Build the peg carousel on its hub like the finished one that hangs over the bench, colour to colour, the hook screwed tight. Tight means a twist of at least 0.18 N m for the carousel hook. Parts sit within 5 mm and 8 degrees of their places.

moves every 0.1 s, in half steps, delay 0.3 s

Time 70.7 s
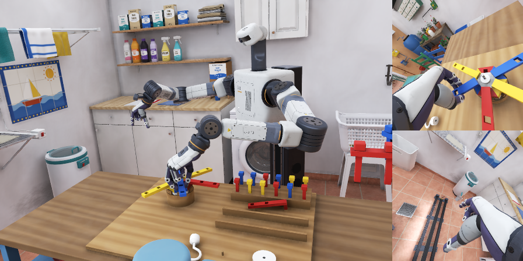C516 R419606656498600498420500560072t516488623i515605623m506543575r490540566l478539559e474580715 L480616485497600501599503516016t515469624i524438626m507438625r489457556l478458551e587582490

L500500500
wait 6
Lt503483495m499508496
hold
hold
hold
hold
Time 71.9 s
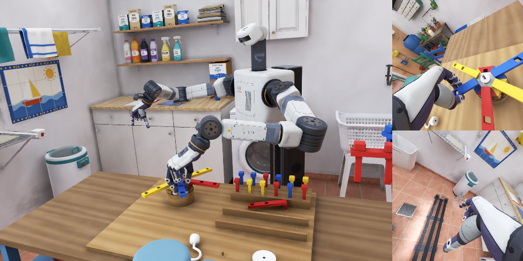C516 R419606656498600498420500560072t516488623i515605623m506543575r490540566l478539559e474580715 L480617485497600501599503516016t515469624i524438626m506438625r489457556l478458551e587582490

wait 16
L500504500
L500508500
L500514500
L500516500
L500514500498500501500
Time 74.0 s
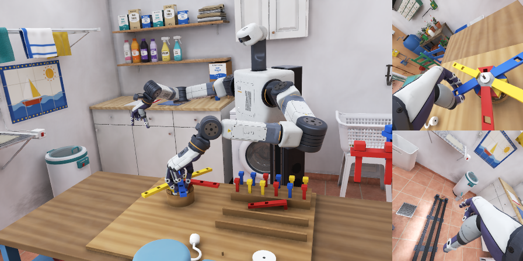C516 R419606656498600498420500560072t516488623i515605623m506543575r490540566l478539559e474580715 L480617485497600501599503516016t515469624i523439626m506438625r489457556l478458551e587582490

L500510500t502487496i499507498m500505498
Lt501495499i500502499m500502499
Lt500501500i500499500m500499500
Lt500503500i500497500m500497500
Lt500505500i500495500m500495500
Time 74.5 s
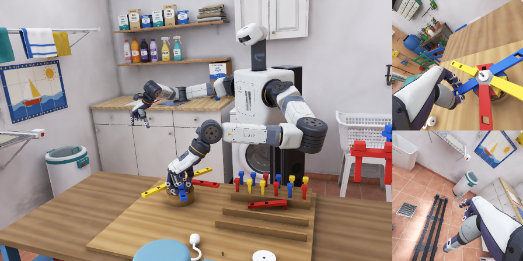C516 R419606656498600498420500560072t516488623i515605623m506543575r490540566l478539559e474580715 L480620485497600500599503516016t515469624i523438626m506438625r489457556l478458551e588583490

Lt500508500i500491500m500492500r500502504l501502503
Lt500505500i500494500m500495501r500501503l500501503
Lr500502507l500501504
Lr500501504
Lr500500504
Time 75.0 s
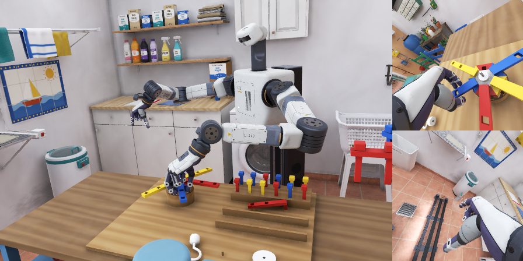C516 R419606656498600498420500560072t516488623i515605623m506543575r490540566l478539559e474580715 L480620485497600500599503516028t515475625i524432626m506432625r490457557l478459552e588583490

Lr500500502l501502503
Lr500500502
L500498500t500494500i500506500m500506500r500501503l501501503
L500482500
L506466500t500495500i500507500m500506500
L528460500500500504500t500495500i500505500m500505500
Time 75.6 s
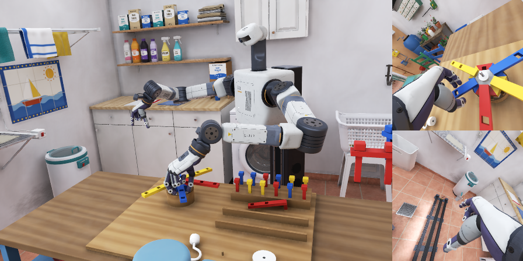C516 R419606656498600498420500560072t516488623i515605623m506543575r490540566l478539559e474580715 L480620485497600500599503516033t515478625i524429626m506430626r490459564l478461558e588583490

L552466498499500509500t500499499i500502499m500502499
L590484495497502516500t500494499i500504499m500504499r500500499l500500499
L619506494498502522500t500498500i500501500m500501500r501500500l501500500
L637522495496502525500t500496499i500503499m500503499r500500499
L637532496498504524500t501490497i499505498m500505498r500500497l501499498
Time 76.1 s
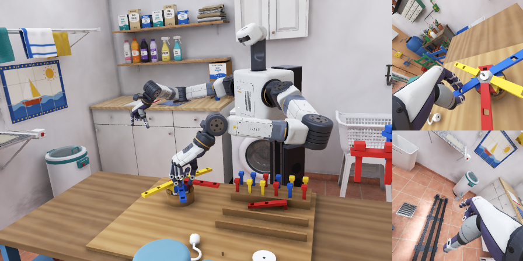C516 R419606656498600497420500560072t516488623i515605623m506543575r490540566l478539559e474580715 L485613485494600500599506516017t515470624i524438626m506438626r490460566l479461559e594579490

L614530498499504520500t500501500i500499500m500499500r499500500l500500501e604400551
L590526497499500515500r500500501l500500501
L573522496499500513500
L570526493498500511500e556504537
L566528495498500511500
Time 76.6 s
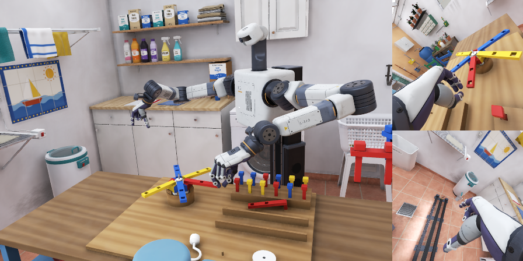C516 R420606656498600497420500560072t516488623i515605623m506543575r490540566l478539559e474580715 L517618484474597497596526513005t516462622i523442624m506442624r490460564l479461558e630554498

L554532497499502509500
L534536500500502504500
L513532500
L502518499500500500500
hold
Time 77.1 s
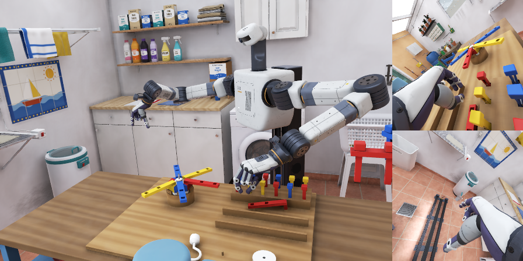C516 R419606656498600497420500560072t516488623i515605623m506543575r490540566l478539559e474580715 L533623483464593495592536513014t515468624i524439625m506439625r490460566l479461559e646557508

L501500502
hold
hold
hold
L499518498
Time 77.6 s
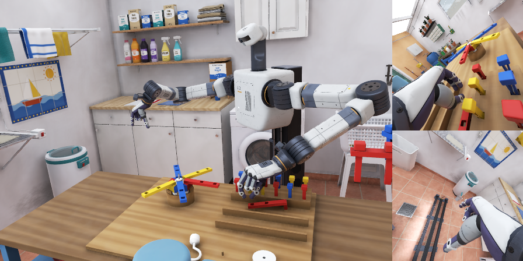C516 R419606656498600498420500560072t516488623i515605623m506543575r490540566l478539559e474580715 L536628483463593495592537512014t515468624i524439625m506439625r490460566l479461559e647560509

L499534498
L499538498
L497528499
L499516496
L498510494t500501501
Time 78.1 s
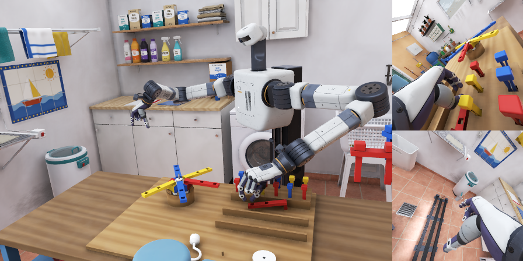C516 R419606656498600497420500560072t516488623i515605623m506543575r490540566l478539559e474580715 L536632483463593495592537513014t515468624i524439625m506439625r490460566l479461559e647563509

L494510485t499503501
L489508476t499504502
L487508471t499506502
L487508471t498507502
L491508476t498509502
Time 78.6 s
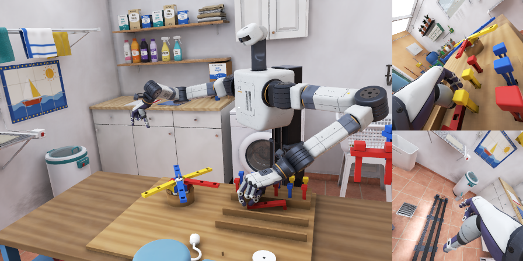C516 R419606656498600497420500560072t516488623i515605623m506543575r490540566l478539559e474580715 L535635482463593495592538512010t516464623i524439625m506439625r490460566l479461559e645566508

L494506483t497510502
L497500492t497510502
L501492497t496511502
L502474499t497509502
L502460499
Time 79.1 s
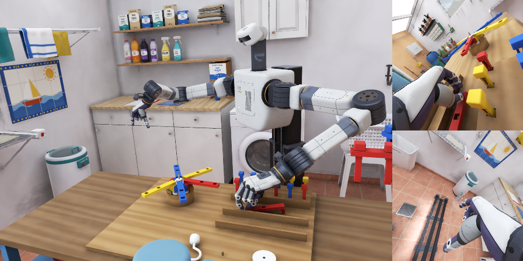C516 R419606656498600497420500560072t516488623i515605623m506543575r490540566l478539559e474580715 L532635476463593495592537512010t517464623i524439625m506439625r490460566l479461559e643568506

L501468502t500499500
Lt502495499
Lt502494499
hold
hold
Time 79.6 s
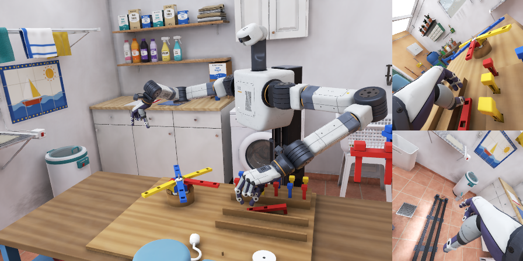C516 R419606656498600498420500560072t516488623i515605623m506543575r490540566l478539559e474580715 L533629476463593495592537512020t513474626i524439625m506439625r490460566l479461559e644565507

hold
hold
hold
hold
hold
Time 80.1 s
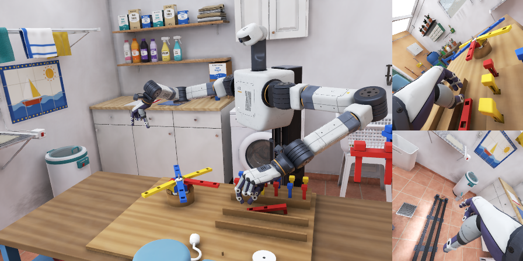C516 R419606656498600498420500560072t516488623i515605623m506543575r490540566l478539559e474580715 L533629476463593495592537512014t515468625i524439625m506439625r490460566l479461559e644565507

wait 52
L506498498501490497500t500506499i500494500m500494500
L512496498504480494500t500509499i500490500m500490500e493450498
L512496498505478492500t500508500e488436496
L508496499504480494500e481442494
L505496502506484498500e491462499
L508498504506486498500
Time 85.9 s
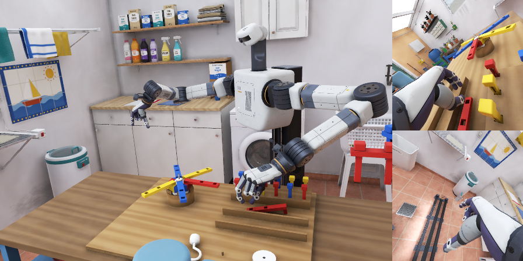C516 R419606655498600498420500560072t516488623i515605623m506543575r490540566l478539559e474580715 L534628475465594494592535519024t515473624i524434625m506434625r490460566l479461559e644560507

L508496499505484496500
L509496497503482497500e519526510
L508496497503484497500e514514508
L508498497505484496500e511514507
L508498497505484496500
